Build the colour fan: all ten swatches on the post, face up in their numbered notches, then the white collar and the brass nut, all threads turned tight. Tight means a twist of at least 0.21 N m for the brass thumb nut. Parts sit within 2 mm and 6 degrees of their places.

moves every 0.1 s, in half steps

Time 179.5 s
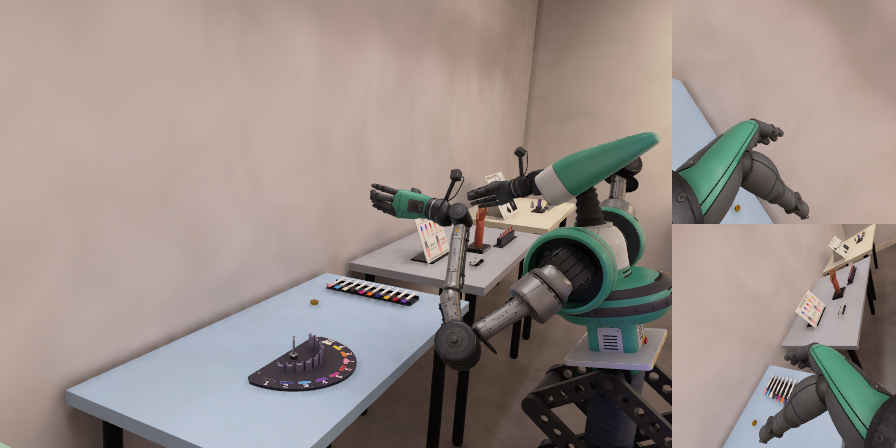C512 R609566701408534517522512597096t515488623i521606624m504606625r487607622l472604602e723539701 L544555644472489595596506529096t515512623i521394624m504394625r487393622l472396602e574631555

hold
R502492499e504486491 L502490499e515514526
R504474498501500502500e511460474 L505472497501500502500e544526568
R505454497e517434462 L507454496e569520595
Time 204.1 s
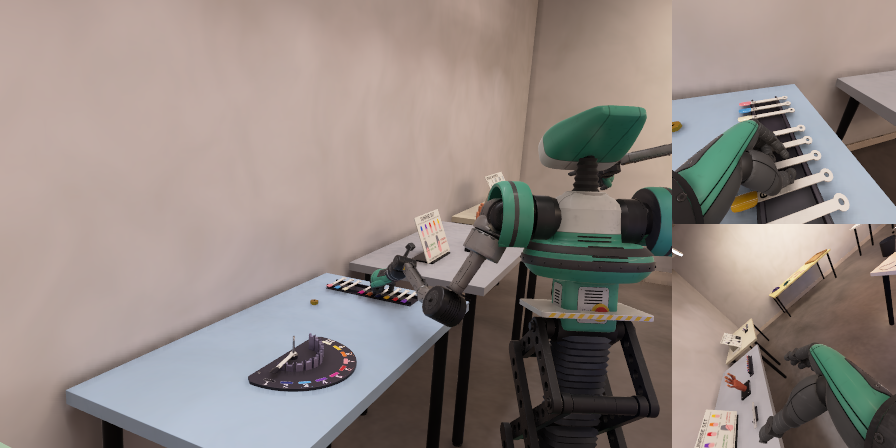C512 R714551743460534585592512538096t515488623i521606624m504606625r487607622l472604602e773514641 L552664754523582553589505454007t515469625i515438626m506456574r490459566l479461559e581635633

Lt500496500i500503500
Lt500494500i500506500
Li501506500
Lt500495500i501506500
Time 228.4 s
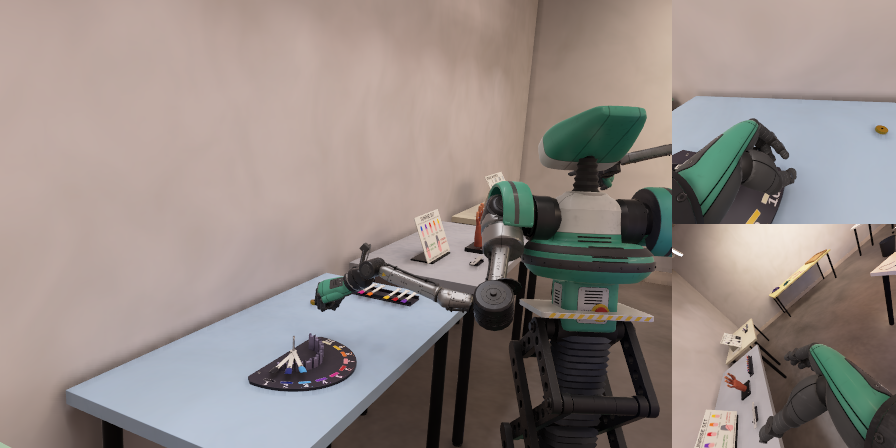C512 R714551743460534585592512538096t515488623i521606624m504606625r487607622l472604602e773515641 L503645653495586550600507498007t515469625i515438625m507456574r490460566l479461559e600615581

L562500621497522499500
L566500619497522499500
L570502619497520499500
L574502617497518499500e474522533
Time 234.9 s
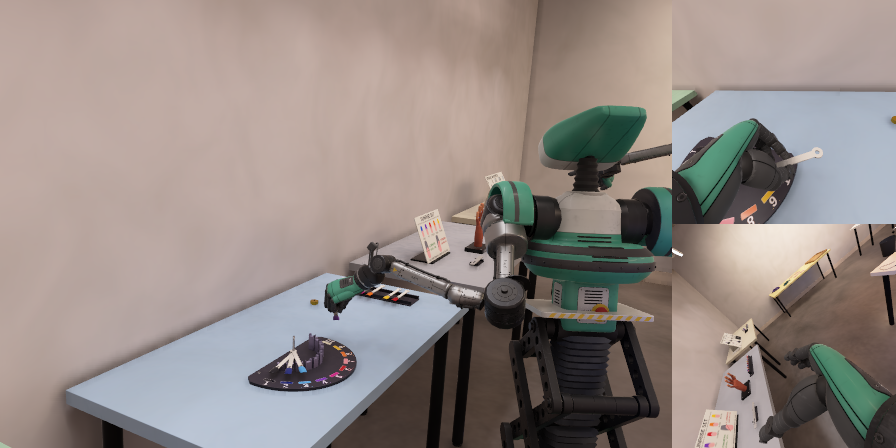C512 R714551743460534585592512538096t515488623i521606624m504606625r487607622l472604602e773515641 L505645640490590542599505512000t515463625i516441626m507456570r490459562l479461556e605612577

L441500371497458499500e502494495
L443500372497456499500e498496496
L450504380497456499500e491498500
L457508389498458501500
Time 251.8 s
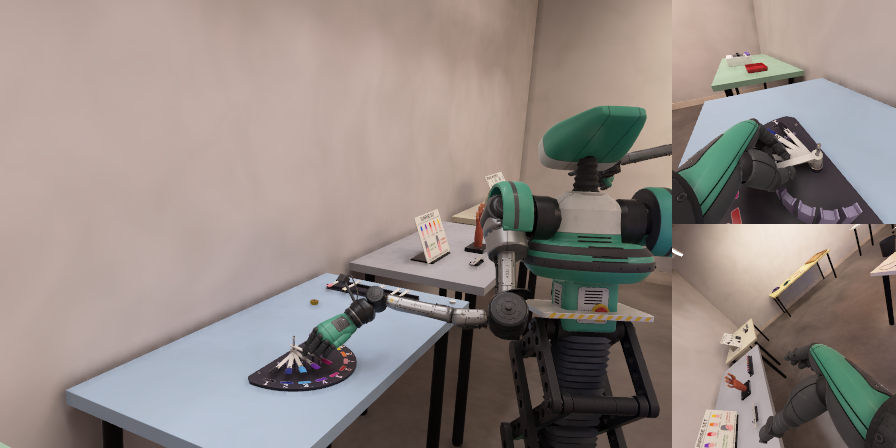C512 R714551743460534585592512538096t515488623i521606624m504606625r487607622l472604602e773515641 L490659602448582523556513582002t515466625i516441626m507456570r490460563l479461556e610623586

Lt500503500i500497500
Lt500505500i499495500m500500501l500500501
Lt500503499i499497499m500500502r500500502l500500502
Lt500501499m500500502
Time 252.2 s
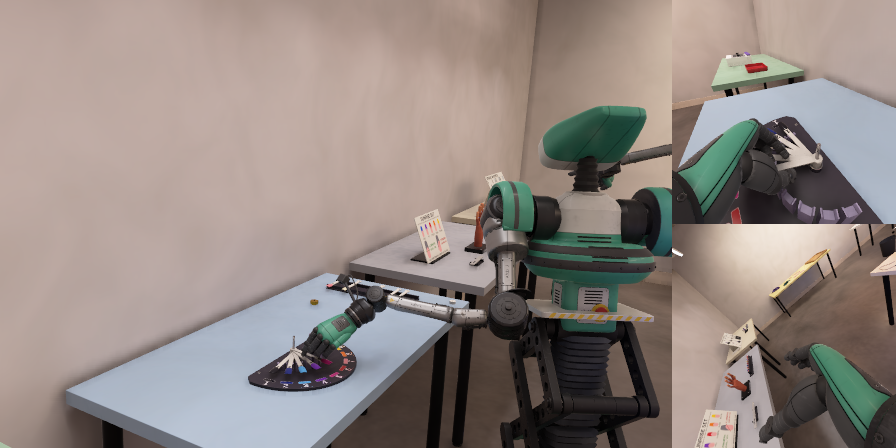C512 R714551743460534585592512538096t515488623i521606624m504606625r487607622l472604602e773515641 L490659602448582523556513582008t515470625i515437626m507456571r490460563l478461557e610623586

Lm500500502r500500502l500500502
Lm500500502
Lr500500501
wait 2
L500490500m500500501
L502478504i500501500
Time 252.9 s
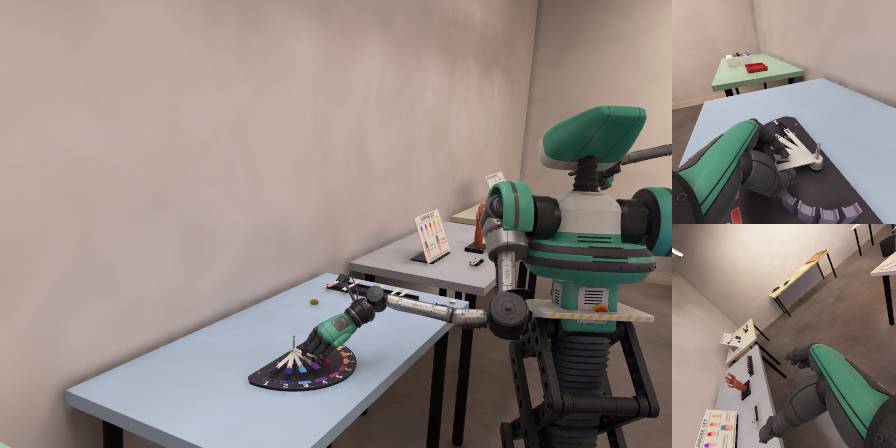C512 R714551743460534585592512538096t515488623i521606624m504606625r487607622l472604602e773515641 L490659602448582523556513582008t515469624i515437625m507456574r490460566l478461559e610623586

L504458512500504500500e496482484
L508444525499510498500e497476477
L517442552500520500500t500497499i500503499m500500499r500500499l501500499e500476478
L525450579502528499500t500499500i500501500m499500500r500500501l501500500e502476479
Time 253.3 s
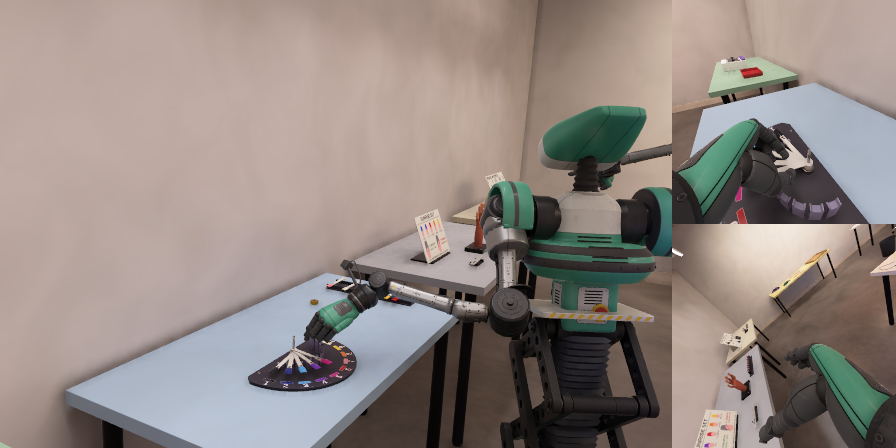C512 R714551743460534585592512538096t515488623i521606624m504606625r487607622l472604602e773515641 L492649608450582526562513578007t515469624i515438625m507456574r490460565l478461559e610619582

L536468605502536499500t500497499i500503499m500500499r500500499e502474479
L541486620502540499500t500498500m500500498r500500498l500500499e501478484
L547500627501542497500t500501501i500499501m500500501r500500501l500500501
L548500628503544496500m500500501r500500501e489490492
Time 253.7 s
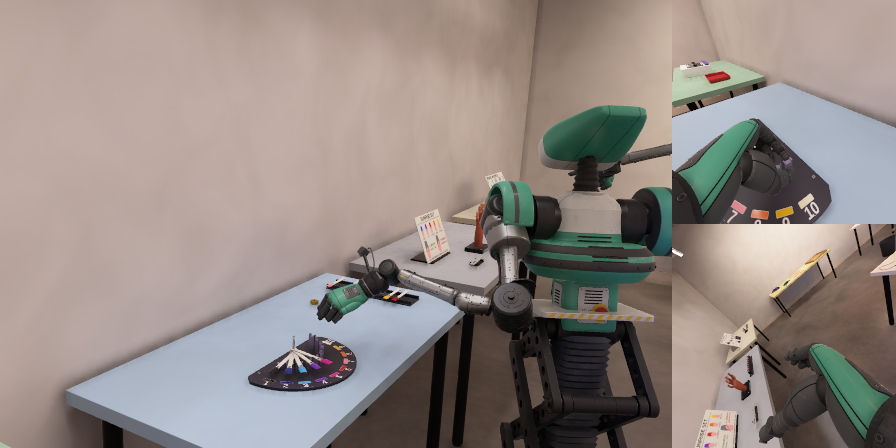C512 R714551743460534585592512538096t515488623i521606624m504606625r487607622l472604602e773514641 L501645631459583539580512559004t515467624i516440625m506457573r490460565l479461559e610616579

L550500629503544496500i500498501e479486490
L555500629504542498500e472488494
L557500628502540499500e468498503
L558502627501540497500e461506511
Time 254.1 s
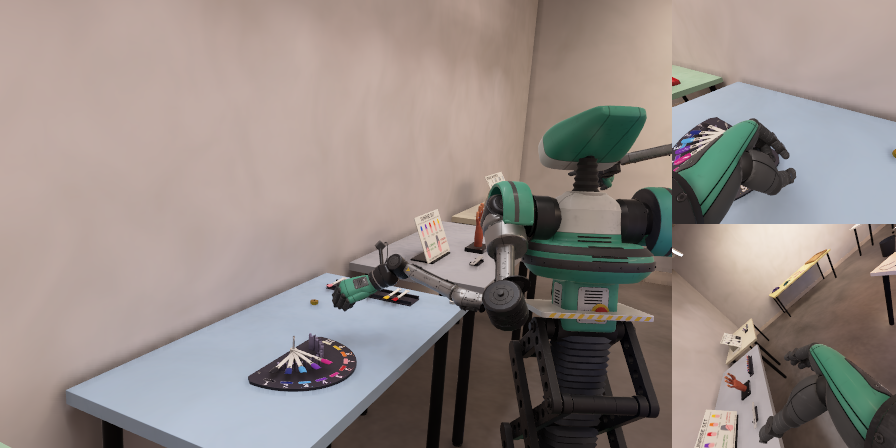C512 R714551743460534585592512538096t515488623i521606624m504606625r487607622l472604602e773515641 L512645658474582550594510533006t515469625i516438626m507457574r490460566l479461560e605614579

L558500627501540497500e455510518
L562500626501538497500e451512523
L563502623501536497500
L566500624501536497500e451530545
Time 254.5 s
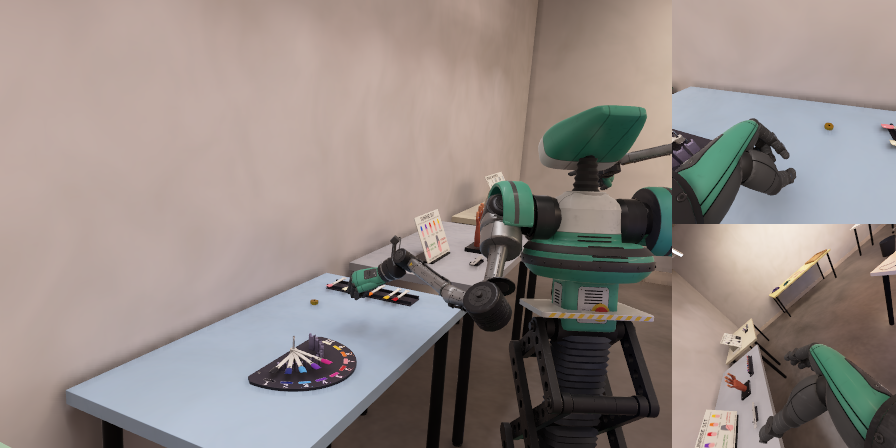C512 R714551743460534585592512538096t515488623i521606624m504606625r487607622l472604602e773514641 L525645684489582555599508507006t515469625i516438626m507457574r490460566l479461560e595617584

L567500623501534497500e451534554
L572500623501534497500e445528560
L573504620501532497500e442522563
L574506619501532497500e444520571
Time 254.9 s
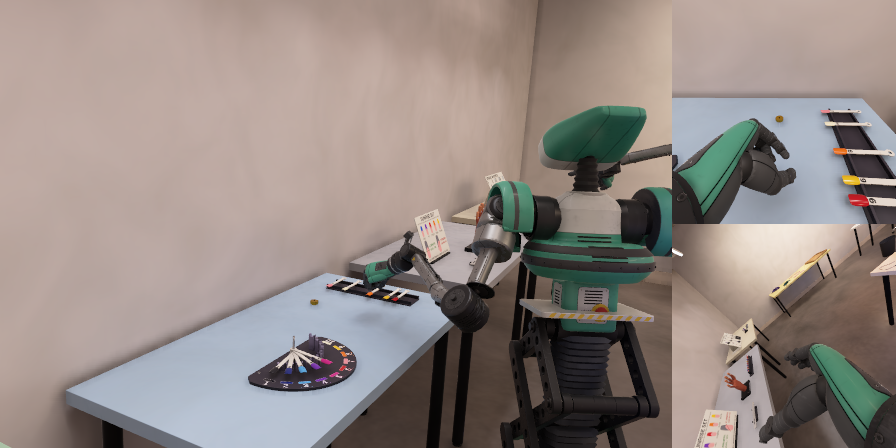C512 R714551743460534585592512538096t515488623i521606624m504606625r487607622l472604602e773515641 L541645709504582557598507484006t515469625i516438626m507457574r490460566l479461560e585623596

L576516618501530497500e451522579
L576528618501528497500e458522584
L574538610501526497500
L569542600501524497500
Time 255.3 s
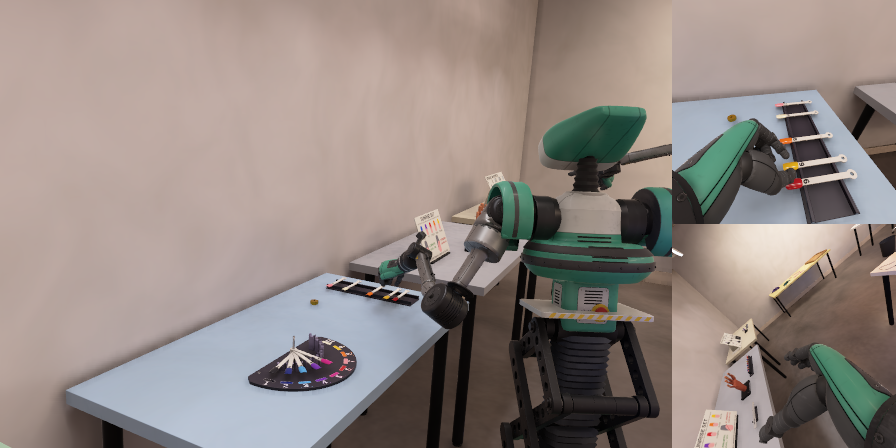C512 R714551743460534585592512538096t515488623i521606624m504606625r487607622l472604602e773515641 L557650733516582555593505464006t515469625i516438626m507457574r490460566l479461560e576628613

L557540576499518498500
L541536553500512500500
L522526529
L508516512502504499500
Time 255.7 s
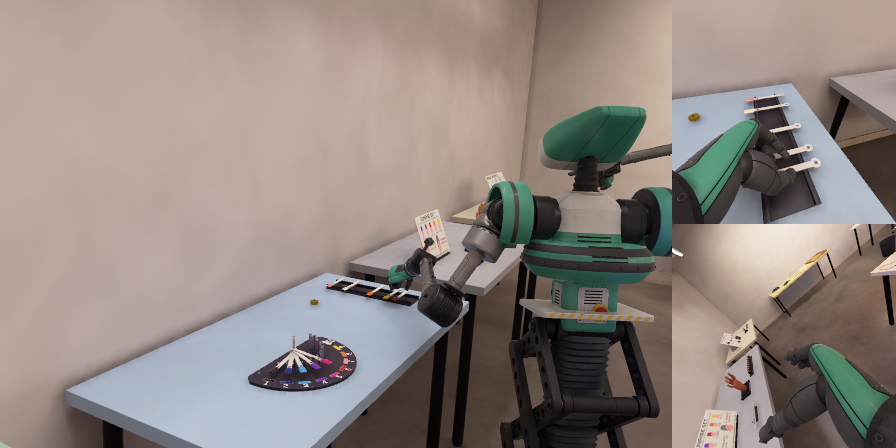C512 R714551743460534585592512538096t515488623i521606624m504606625r487607622l472604602e773515641 L566657745522582553589505455006t515469625i516438626m507457574r490460566l479461560e576631623

L501506502
hold
L499502498
hold
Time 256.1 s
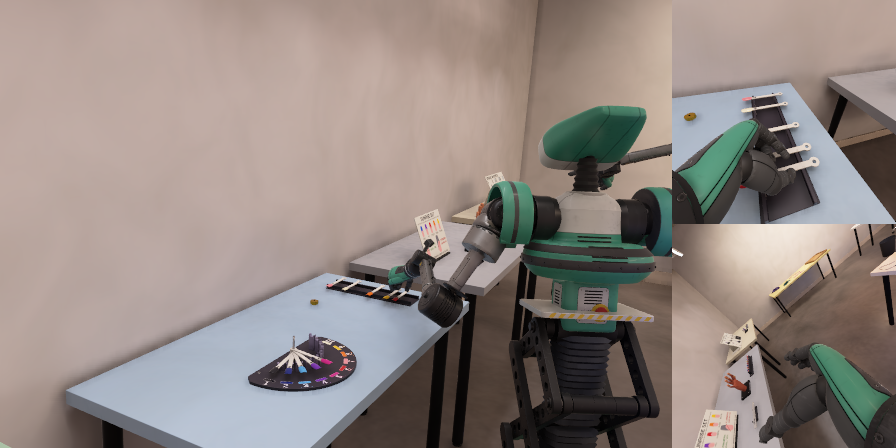C512 R714551743460534585592512538096t515488623i521606624m504606625r487607622l472604602e773515641 L566658746523582553589505454006t515469625i516438626m507457574r490460566l479461560e576631623

hold
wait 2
L500508500500498500500
L500516500
L500522500
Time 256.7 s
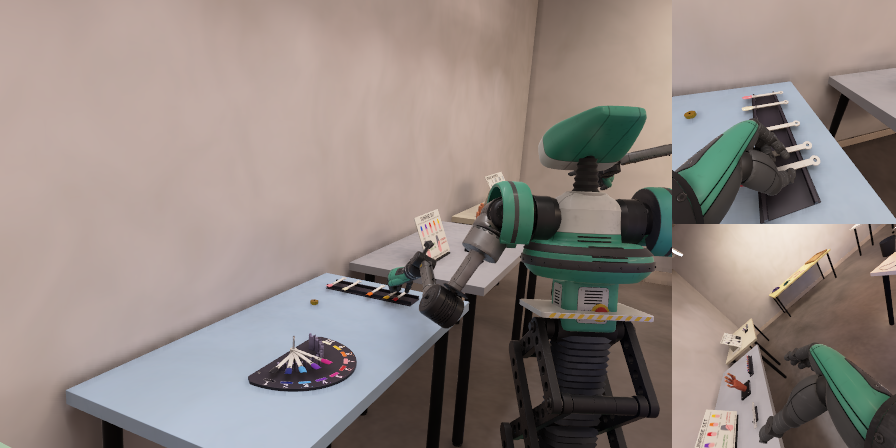C512 R714551743460534585592512538096t515488623i521606624m504606625r487607622l472604602e773515641 L566660746522582553589505455006t515469625i516438626m507457574r490460566l479461560e577632623

L500520500e502500499
L500516500e499500498
L500510500
L500506500
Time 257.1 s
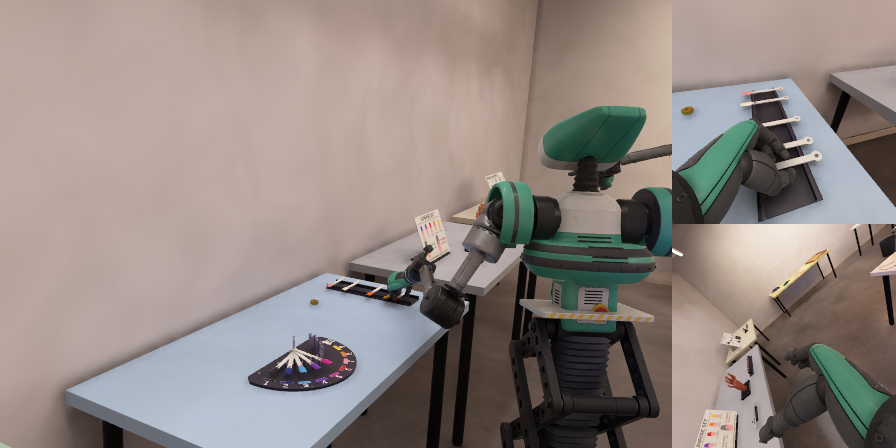C512 R714551743460534585592512538096t515488623i521606624m504606625r487607622l472604602e773515641 L566663746522582553589505455006t515469625i516438626m507457574r490460566l479461560e578632623

hold
hold
Lt500496500i500504500
Lt500494500i500506500
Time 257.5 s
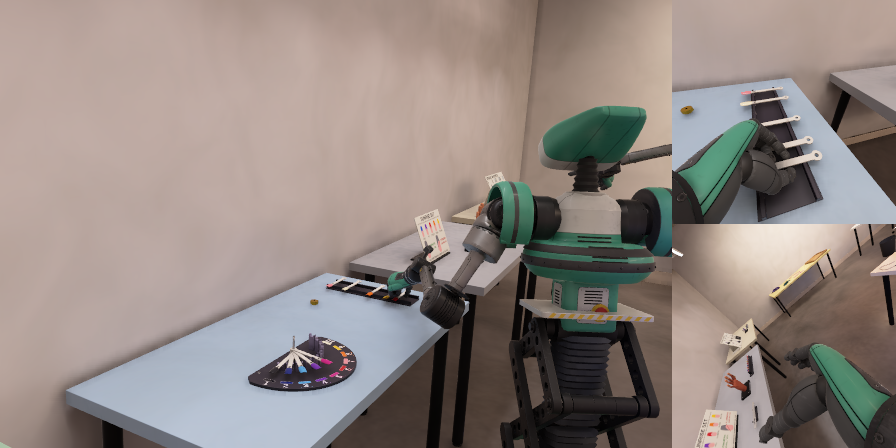C512 R714551743460534585592512538096t515488623i521606624m504606625r487607622l472604602e773515641 L566664746522582553589505455004t515467625i516440626m507457574r490460566l479461560e578632623

Lt500494500i500507500
Li501506500
Lt500495498i501506498m500500499r500500499l500500499
Lm500500497r500500498l500500498
